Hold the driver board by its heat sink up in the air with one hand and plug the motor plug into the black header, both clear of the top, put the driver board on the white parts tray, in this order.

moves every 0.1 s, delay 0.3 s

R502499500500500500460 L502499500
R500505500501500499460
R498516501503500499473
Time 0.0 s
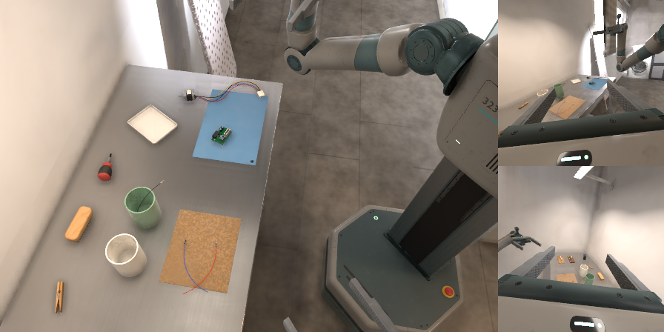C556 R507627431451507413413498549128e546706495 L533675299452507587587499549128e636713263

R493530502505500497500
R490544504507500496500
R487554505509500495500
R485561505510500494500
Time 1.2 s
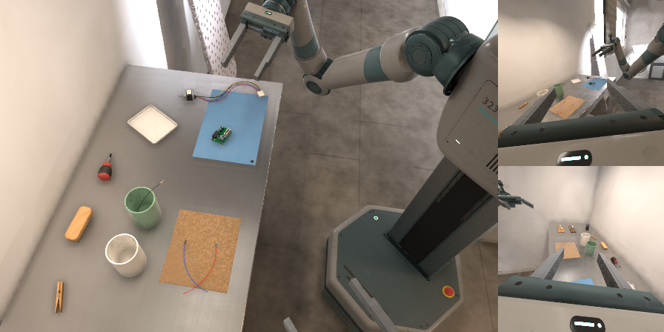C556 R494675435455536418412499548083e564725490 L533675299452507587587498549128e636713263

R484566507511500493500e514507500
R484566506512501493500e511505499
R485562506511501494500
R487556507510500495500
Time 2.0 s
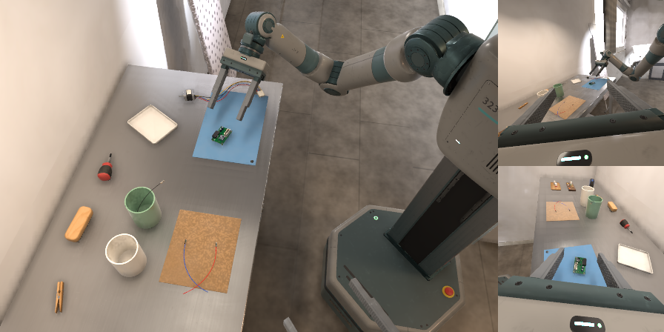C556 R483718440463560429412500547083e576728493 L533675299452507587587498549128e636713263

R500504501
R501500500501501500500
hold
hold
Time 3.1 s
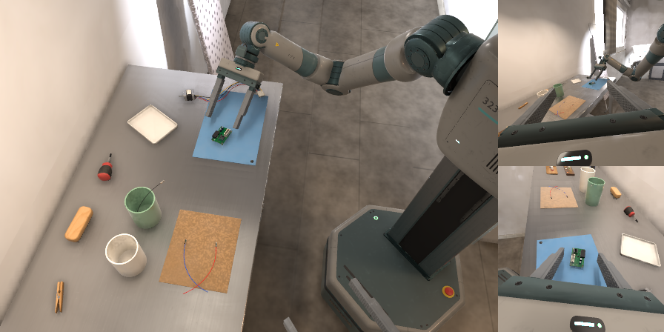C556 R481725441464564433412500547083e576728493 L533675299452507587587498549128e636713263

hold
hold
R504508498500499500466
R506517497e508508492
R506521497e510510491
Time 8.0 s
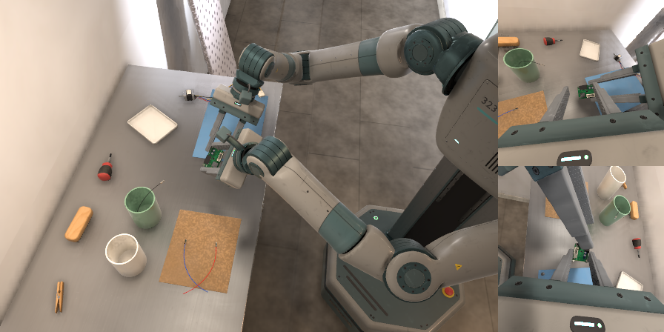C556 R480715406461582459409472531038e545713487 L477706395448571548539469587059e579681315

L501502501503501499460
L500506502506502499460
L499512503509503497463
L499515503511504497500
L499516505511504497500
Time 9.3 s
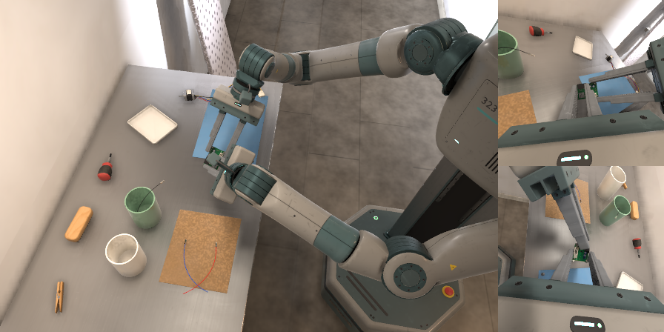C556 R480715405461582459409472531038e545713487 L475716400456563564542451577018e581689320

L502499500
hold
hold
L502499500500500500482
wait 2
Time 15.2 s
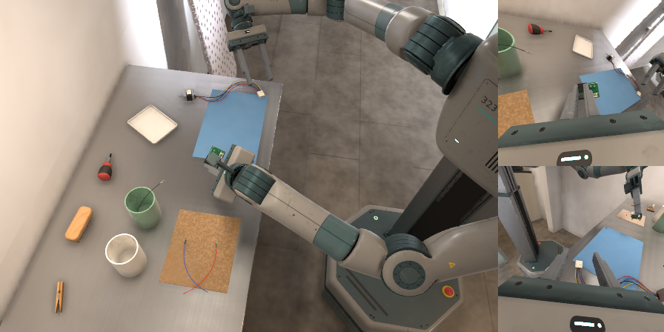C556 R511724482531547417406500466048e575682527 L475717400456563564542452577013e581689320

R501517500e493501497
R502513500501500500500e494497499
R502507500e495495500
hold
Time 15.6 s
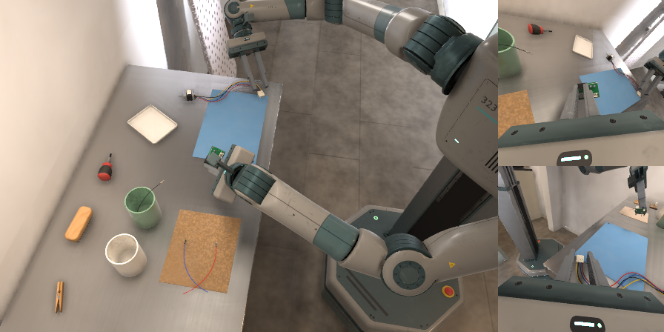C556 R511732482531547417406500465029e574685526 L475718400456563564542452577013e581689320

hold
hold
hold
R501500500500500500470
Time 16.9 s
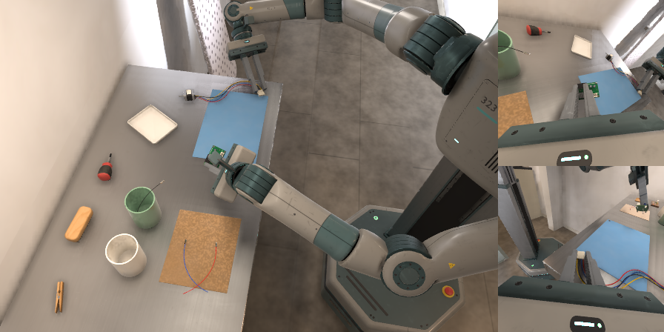C556 R511732482531547418406500465019e574682527 L476717402455562564545455577013e582690320

R485476467511497514500 L516497523493508518500
R483479463512497515500 L516497523493508519500
R483480463512497516500 L517497523492509519500
R483480463512497517500 L518497523492509519500
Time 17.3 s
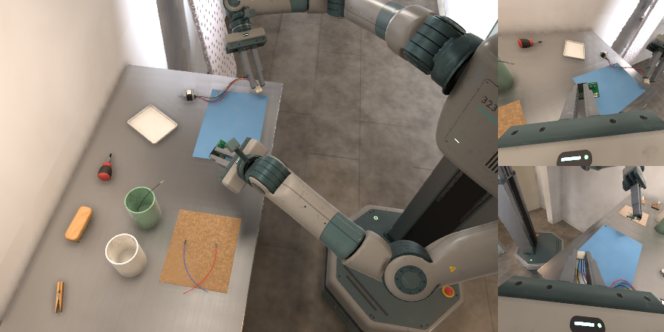C556 R508722474527558424408493462019e575679529 L480717409448558563559471576013e584694318

R482480463512496517500 L518497524492509519500
R482479463513496517500e479489495 L517497524493509519500
R482479463513496516500e476490493 L517497524493509519500
R482479464512497516500 L517497524493509519500
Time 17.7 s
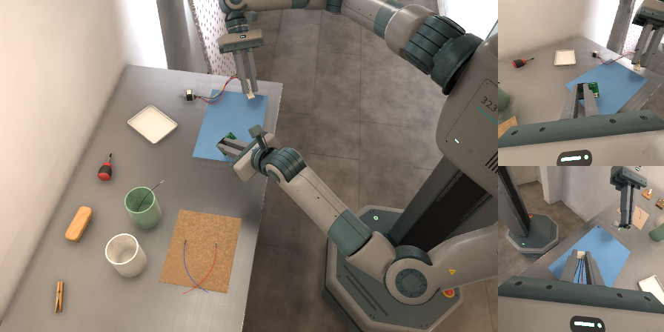C556 R501716461518574435412482456019e571676528 L486717417442552563570493571013e586699318

R484480466511497515500 L517496523493508518500
R486483468510497514500 L515496521493508516500
R490489471508498511500 L513497518494506514500
R496498475505499507500 L511498514495505511500
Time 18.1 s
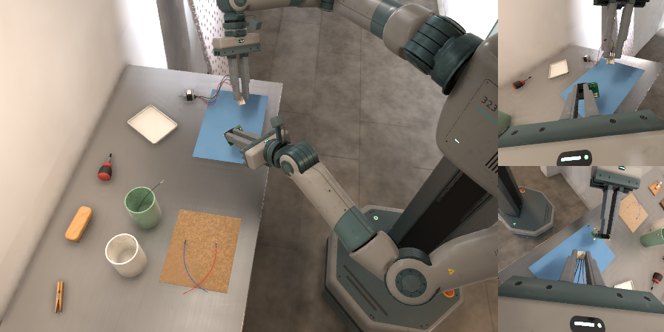C556 R495710449505585447419473449019e563671526 L491716425438544565576515563013e588702318

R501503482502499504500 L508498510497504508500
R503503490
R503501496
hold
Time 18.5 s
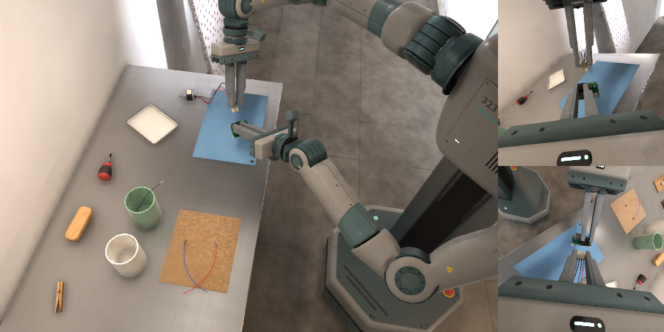C556 R492708440498589454423469445019e558666524 L494715430436540566577530556013e589704320

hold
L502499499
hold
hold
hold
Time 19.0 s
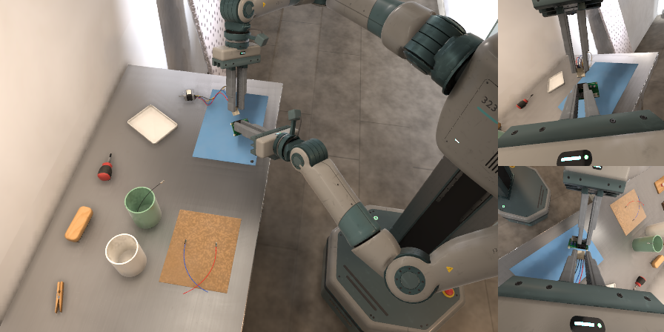C556 R493709439498589454423469444019e558666524 L494715431436539567577531555013e589704320

Le497495500
Le492486495
Le488478491
Le486473489
Le486471490
R502499499 L502498500498499499500e487473494
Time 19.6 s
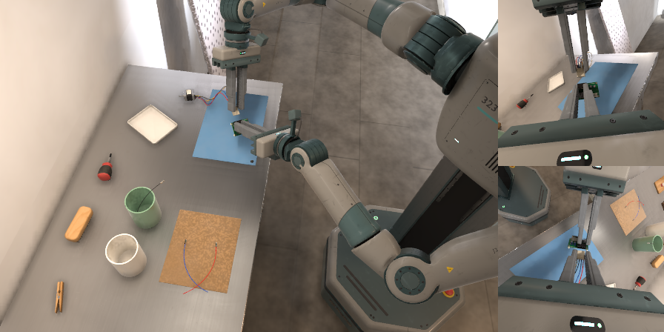C556 R493709439497589454423469444019e558666524 L494715431436539566577531556013e588701318

R502500497 L503497500496498498500e489478500
R503501496 L504496500493496497500
R503501495 L505495499491495495500
R504501495 L505495498490494495500
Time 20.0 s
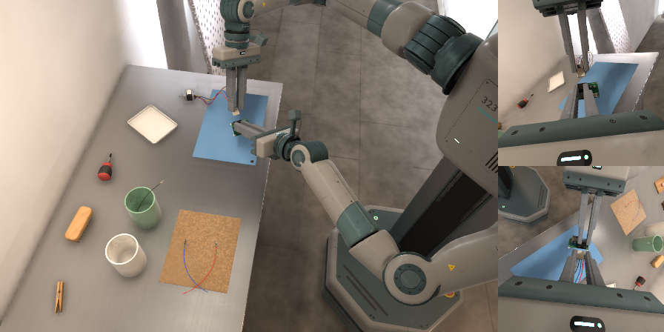C556 R493709439498589454423469444019e558666524 L494715431436540566577531556013e584692315

R504501496 L505495499490495495500e487474511
R504501497 L504496499493496497500e489477508
L503497499496498498500e493484505
hold
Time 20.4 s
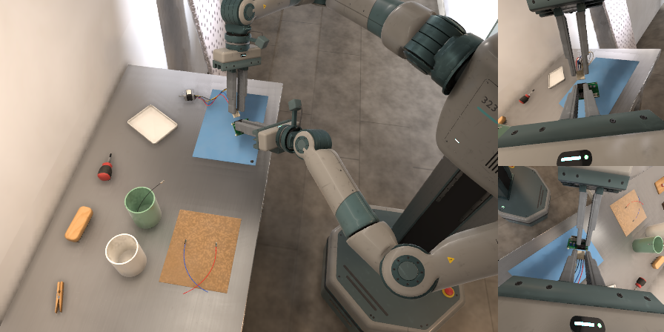C556 R493710437498589454423469444019e557666524 L496714430435550558575533557013e580686318

hold
hold
hold
R502499498500500499500
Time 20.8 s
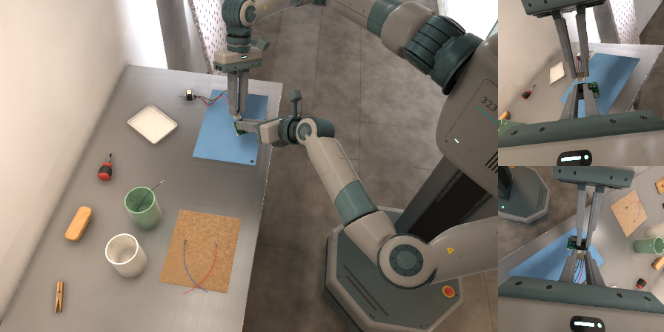C556 R494710437498589454423469444019e557666524 L496714430435554553575534557013e579682318

R503500497
R503500495499499499500
R504501495499499499500
R504501495
R504501496
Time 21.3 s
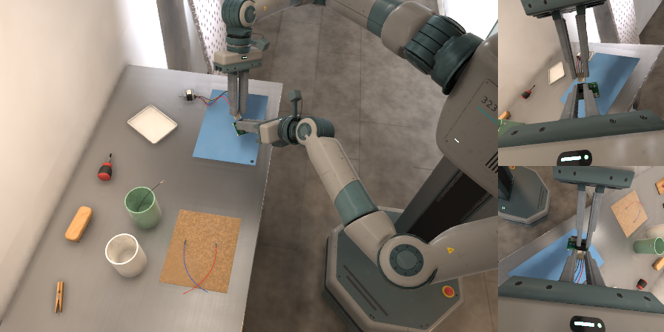C556 R494710436498589454423470444019e557666524 L496714430435554553575534557013e579682318

R504501495
R504501495
hold
hold
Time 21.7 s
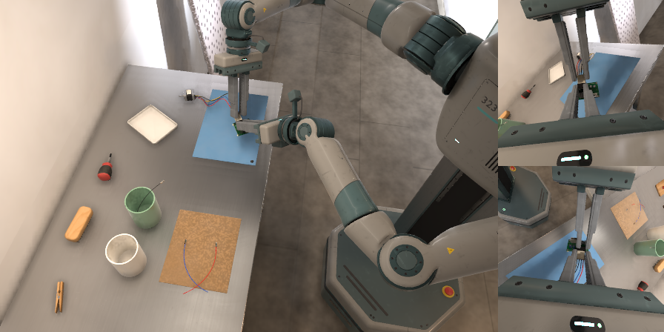C556 R494711435499588453423470444019e556665524 L496714430435554553575534557013e579682318

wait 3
R504500497 L500497504
R504500495499500499500 L499496506502501502500
R505501494498499499500 L499496507
R505501493 L499496508503501502500
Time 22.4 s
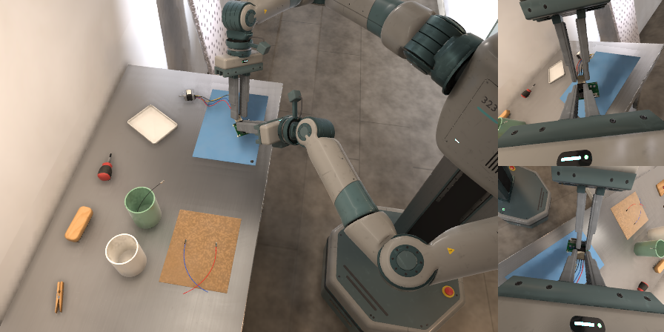C556 R495711434499589453423470444019e556665524 L496714429435555553575534557013e579682318

R506501492497499498500 L499495509503501502500
L499494510
L500494510
R506501493
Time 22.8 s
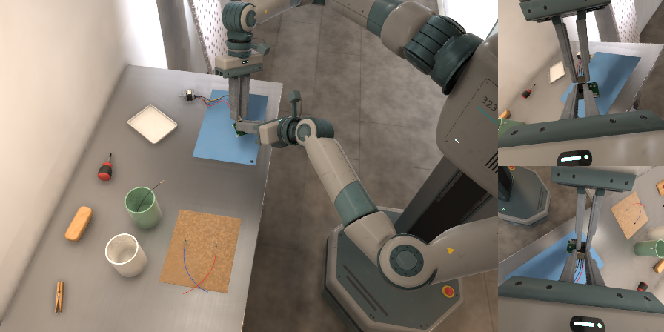C556 R495712434499589454423469444019e556665524 L496714430435554553575534557013e579683318

hold
hold
hold
L500493511503502503500
R507502492497499498500 L500493512
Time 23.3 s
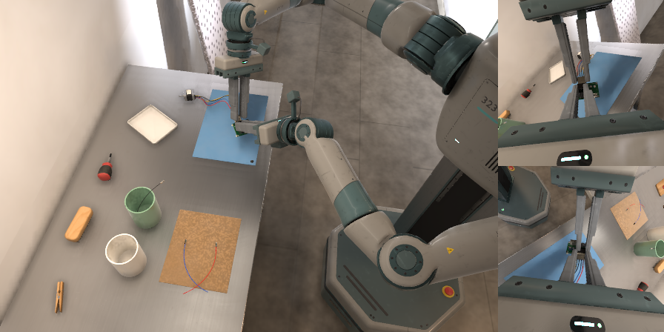C556 R495712434499588453423470444019e556665524 L495714430435554553574534558013e579683318

R507502491 L500493512504502503500
R507502490 L500493513
hold
R507502491
L501493512
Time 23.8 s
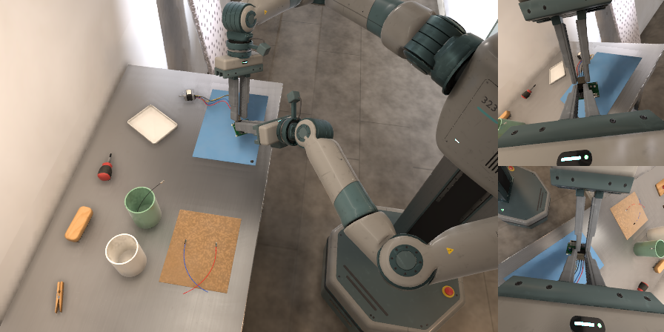C556 R495712433499588453422470445020e556665524 L495714430434553553574534558013e579684318

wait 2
R505501495 L502494509502502501500
R504500498499499499500 L503495506500501500500
R504499500 L504496504
R503499501500500500500 L504497502500501500500
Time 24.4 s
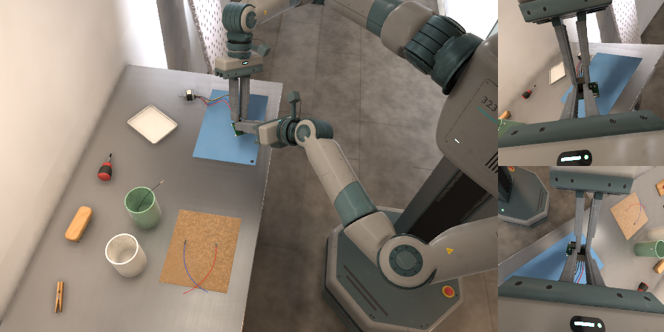C556 R495712433499588453422470445019e556665524 L495714430434553553574534558013e579684319

R502499501 L503497501500501500500
L502498500
L502498500
hold
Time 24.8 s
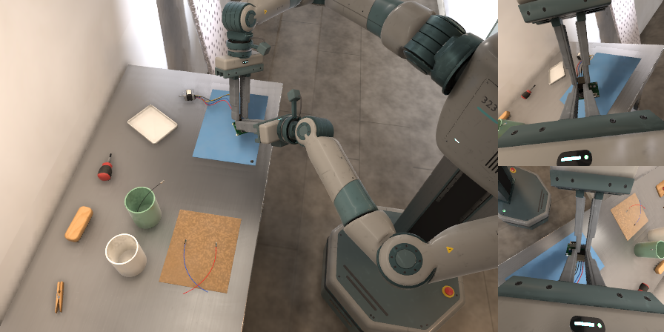C556 R495711434500588453422470444019e556665524 L496714431435554553575534557013e579683319

hold
R501500500501500501510
R501500500501500501507
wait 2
R501499500
hold
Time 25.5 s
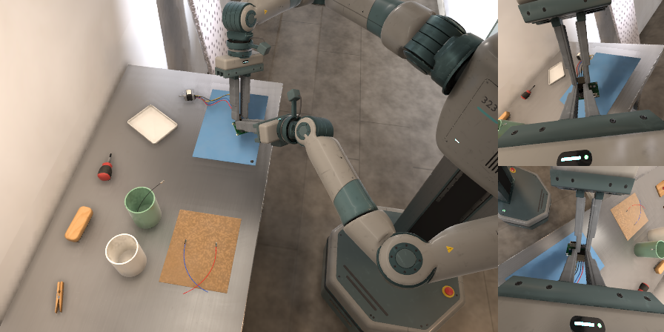C556 R495712434500588453423470444019e556665524 L495714431435554553575534557013e579683319

hold
hold
R500499502499499500500
R497499505497498499500
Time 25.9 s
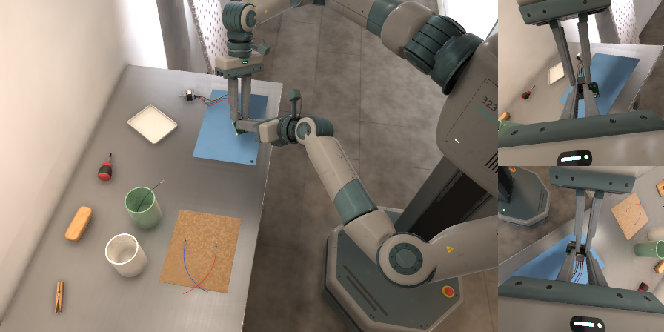C556 R495712434499588453423470444026e556665524 L496714431435554554575534557013e579682319

R494500508495497499500e502501501
R493500510493496498500e502501501
R492500511493496499500
R492499511494496499500
R494499509495497499500
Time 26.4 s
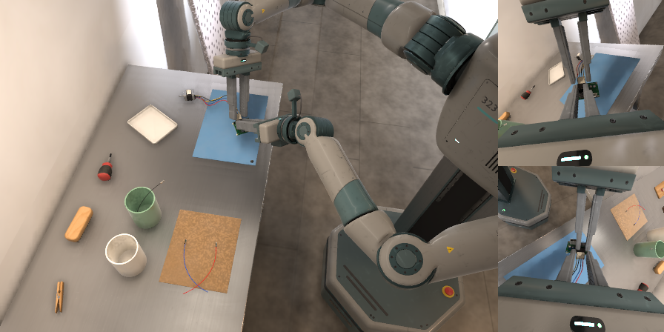C556 R494712436501587450424469443026e557666524 L496714431435554553575534557013e579683319

hold
hold
hold
hold
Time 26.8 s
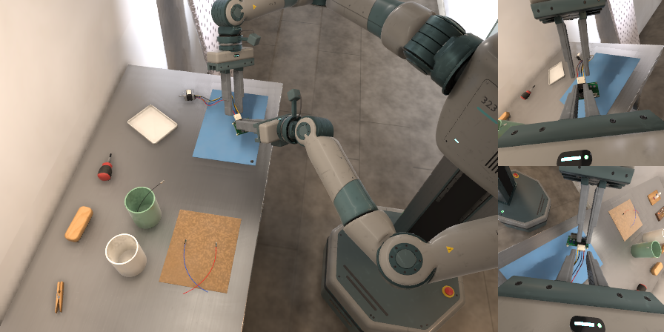C556 R491712439505583444426466443026e557667524 L496714431435554553575534557013e579683319

hold
R502500500
R502501501
hold
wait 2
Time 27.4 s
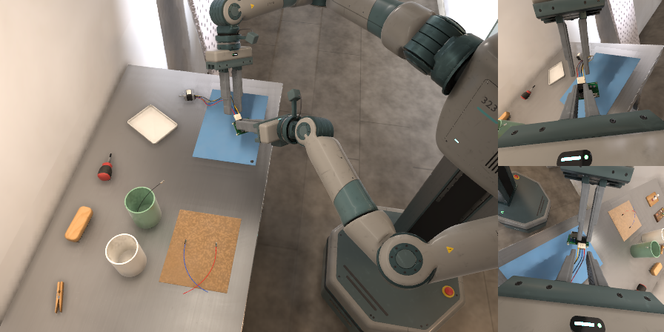C556 R490712439506582444426466443026e557667524 L496714431435554553575534557013e579683319

hold
hold
R502498499500500500490
hold
hold
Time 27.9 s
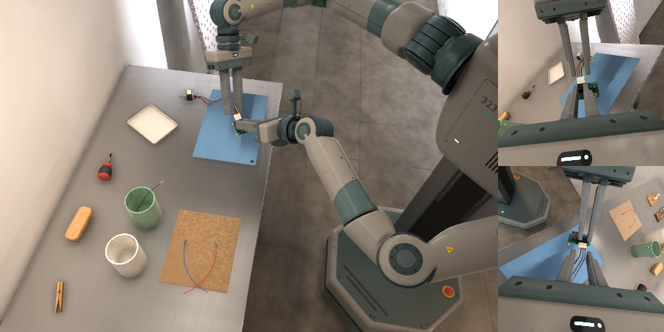C556 R491713440506582444426466443026e558667524 L496714431435554553575534557013e579683319

R502499500
hold
R502498499 L501498500
R503498498 L501498501
R503499497 L501497502
R503500496 L500497503
R504501495 L499496505501500501500
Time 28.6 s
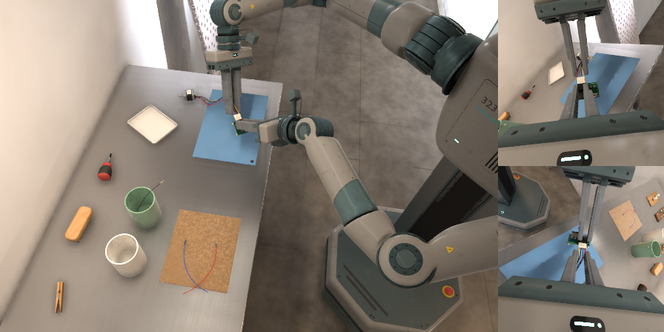C556 R491713440506582444425466443016e557667524 L496714431435554553575534557013e579682319

R505501493499499499500 L499495507502500502500
R506502492 L499495509503501502500
R506503491498499498500 L499494511504501503500
R507503490 L498493512
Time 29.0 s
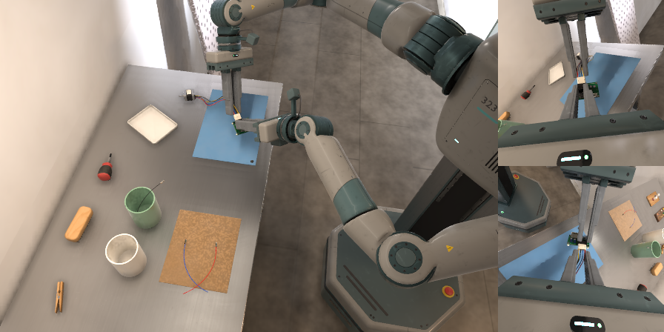C556 R491713439505583444425466443016e557667524 L495714431435555553575534557013e578682319

R508503489 L499492514
R508503489498499499500 L499491514
hold
hold
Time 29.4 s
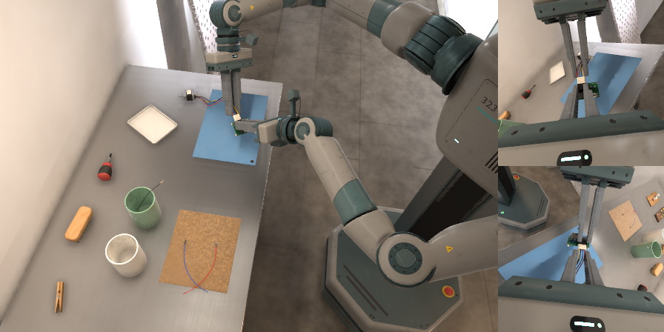C556 R491713438506582444425466443016e557667524 L495714431434554553574534558013e579683320

R507502492 L500492512
R506501494499499499500 L501493510503502502500
R505500497 L502494508
R504499499500500500500 L503496505502501501500
R504499500 L503497503501501500500
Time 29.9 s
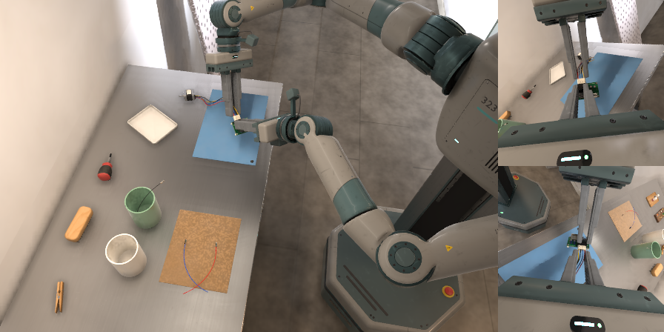C556 R491713438506582443425466443016e557667524 L495714431434554552574534558013e579683320

R503499500 L503497501
R502499500500500500500 L502498500500501500500
hold
hold
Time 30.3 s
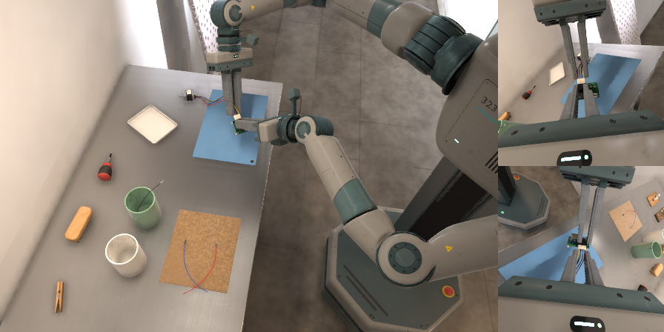C556 R491713439506582444425466443016e557667524 L495713431435554553575534557013e579683320

hold
hold
hold
R502499500500500500510
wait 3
